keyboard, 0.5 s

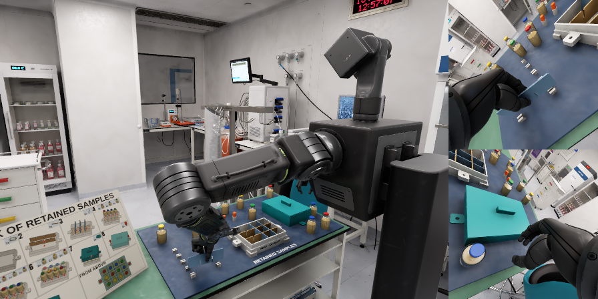R 424 502 1246, -1 100 0, -98 -1 22, 29, tips 13 18 104, 20 60 106, 5 60 105, -8 34 56, -18 33 50. L -58 555 775, 0 100 0, 46 0 -89, 0, tips 13 -34 104, 20 -45 105, 6 -46 105, -8 -34 52, -17 -33 47. Base. Camera 1515, 0 22 98, 100 -1 0

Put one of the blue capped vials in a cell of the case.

L> d34 r32 w35 e20 l2 ring 0 -1 -2 little 0 -1 -1
